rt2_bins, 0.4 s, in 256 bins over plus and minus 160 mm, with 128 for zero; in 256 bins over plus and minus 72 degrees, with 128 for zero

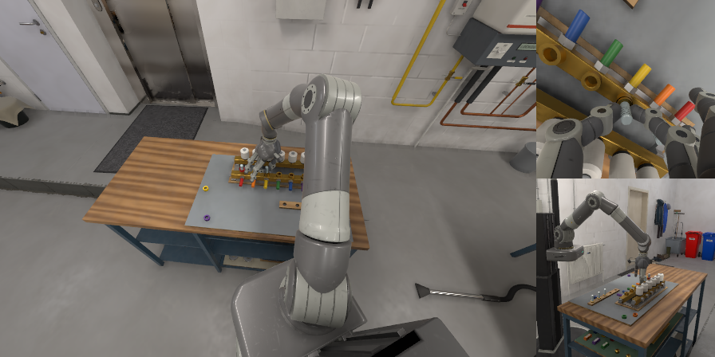R 643 -126 104, -1 7 -100, -12 99 7, 8, tips 0 -17 175, 30 95 176, 0 14 177, -30 96 176. Base. Head -22 51. Camera 11 127 861, 59 -24 -77, -38 -92 0

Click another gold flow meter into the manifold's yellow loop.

0 127 128 119 128 128 128 255 128 128 128 128 128 128 128 128 128 128 128 128 128 128 128 128 128
